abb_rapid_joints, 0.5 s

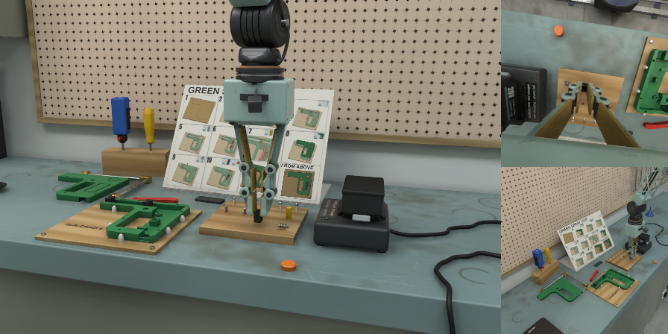R joints 14 47 106 0 27 -14, 768 -189 66, 0 0 -100, 1 100 0, 13. Torso joints 164. Camera -65 -394 349, 94 25 -24, 26 -97 1
MoveAbsJ [14.3,46.7,105.8,-0.4,27.3,-13.6], vmax, fine, tool0;
g_MoveTo 13.1;
Set_torso [163.6];

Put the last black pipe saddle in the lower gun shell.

MoveAbsJ [12.5,43.8,108.8,0.1,27.4,-31.5], vmax, fine, tool0;
g_MoveTo 0.5;
